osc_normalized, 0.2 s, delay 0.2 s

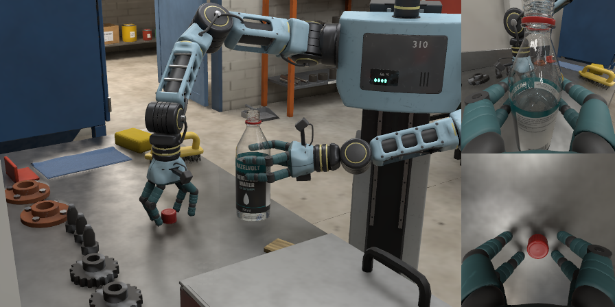R 499 -482 898, 0 0 -100, 77 -64 0, 66, tips 18 -46 130, 19 36 129, -19 30 132, -19 -30 129. L 428 -308 1011, 7 -99 -11, -100 -7 1, 63, tips 19 36 131, 19 -43 131, -19 -44 131, -19 35 131. Camera 1670 -53 1497, -91 -22 -35, -24 97 0

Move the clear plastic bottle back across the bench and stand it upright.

[-0.002, 0.001, 0.019, 0.000, 0.000, 0.000, -0.11, 0.000, 0.017, 0.003, 0.000, -0.012, 0.006, 0.000, 0.011, -0.004, 0.000, -0.015, 0.006, 0.000, 0.000, 0.000, 0.000, 0.000, 0.000, 0.14, 0.000, 0.000, 0.000, 0.000, 0.000, 0.000, 0.000, 0.000, 0.000, 0.000, 0.000, 0.000]
